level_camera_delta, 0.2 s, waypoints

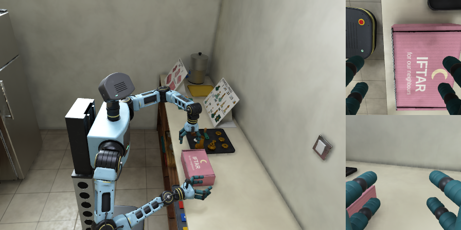R 247 948 845, 90 0 44, 44 1 -90, 60, tips 18 -38 131, 19 38 131, -19 38 131, -19 -38 131. L 177 894 1145, 0 100 0, 99 0 13, 90, tips 19 53 131, 19 -53 131, -19 -53 131, -19 53 131. Base. Camera 1093, 5 53 84, 100 -9 0

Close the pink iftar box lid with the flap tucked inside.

done
